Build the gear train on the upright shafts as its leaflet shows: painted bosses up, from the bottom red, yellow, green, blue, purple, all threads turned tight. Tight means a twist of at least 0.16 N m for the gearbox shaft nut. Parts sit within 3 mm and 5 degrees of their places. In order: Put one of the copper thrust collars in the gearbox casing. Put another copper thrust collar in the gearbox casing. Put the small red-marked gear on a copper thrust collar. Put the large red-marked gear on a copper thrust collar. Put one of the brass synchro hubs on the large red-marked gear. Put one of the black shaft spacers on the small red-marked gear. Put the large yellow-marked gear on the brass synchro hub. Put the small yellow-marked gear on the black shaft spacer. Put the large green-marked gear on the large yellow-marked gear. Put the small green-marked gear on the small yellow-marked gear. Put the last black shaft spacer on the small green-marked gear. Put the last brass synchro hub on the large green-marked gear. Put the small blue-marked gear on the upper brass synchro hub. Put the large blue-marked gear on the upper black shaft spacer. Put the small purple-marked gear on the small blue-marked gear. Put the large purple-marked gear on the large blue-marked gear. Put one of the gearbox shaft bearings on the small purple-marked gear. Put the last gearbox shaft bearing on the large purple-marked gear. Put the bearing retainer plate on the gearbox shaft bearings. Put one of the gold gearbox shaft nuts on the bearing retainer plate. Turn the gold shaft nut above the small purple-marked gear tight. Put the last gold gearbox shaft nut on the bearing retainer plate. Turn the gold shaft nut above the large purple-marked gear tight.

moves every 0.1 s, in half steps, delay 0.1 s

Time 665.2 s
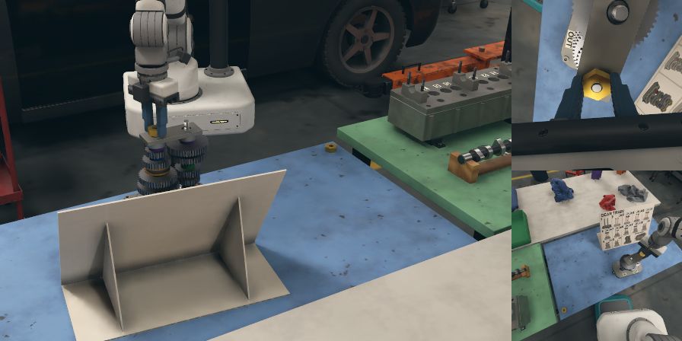C528 R448668603500600500577500436030e446550675

R497498499501606502500
R497498499501606502500
R497498499498606501500
R497498499498606501500
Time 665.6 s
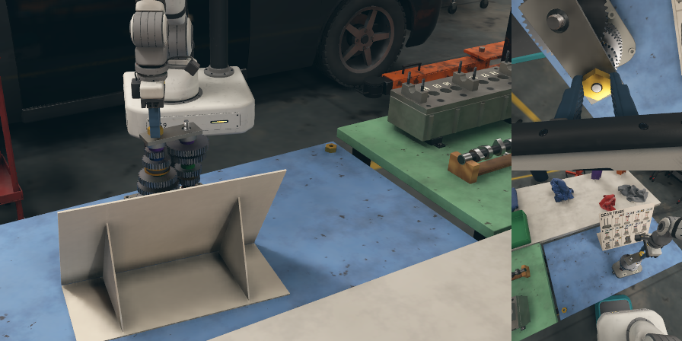C528 R448668603500600501507501400030e446550675

R497498499501606502500
R498498501500606500500
R498498501498606501500
R498498501501600502500
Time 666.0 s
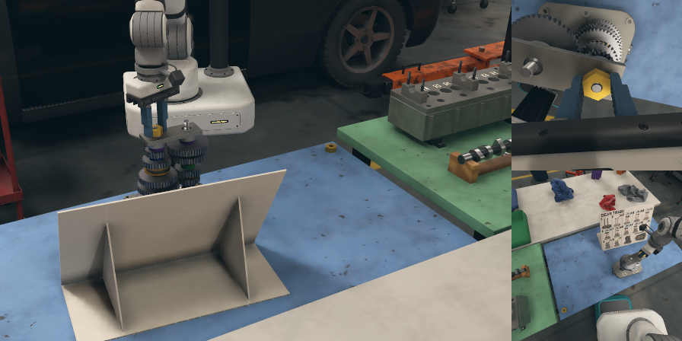C528 R448668603501600500426501433030e446550675

R498498501500562500500
hold
hold
R498498501500500500500
